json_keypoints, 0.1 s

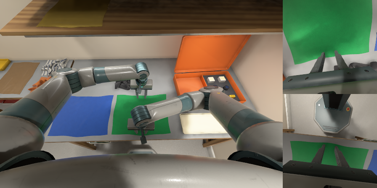R 301 1 824, 1 -1 -100, 2 100 -1, 41. L 543 -1 826, 0 0 -100, 2 100 0, 42. Base. Head 0 58. Camera 125 0 1535, 53 0 -85, 0 -100 0
{"right": {"points": [300.0, 1.6, 943.6, 300.2, -29.6, 823.7, 301.1, 31.5, 823.4]}, "left": {"points": [543.1, -0.5, 945.5, 543.9, 30.3, 825.5, 542.9, -31.5, 825.6]}, "base": [0.0, 0.0, 0.000], "head": [0.000, 1.014]}

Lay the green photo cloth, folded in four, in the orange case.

{"right": {"points": [301.0, 1.7, 939.9, 301.1, -29.6, 820.1, 302.1, 31.5, 819.7]}, "left": {"points": [544.0, -0.5, 940.6, 544.8, 30.3, 820.6, 543.8, -31.6, 820.6]}, "head": [-0.003, 1.013]}
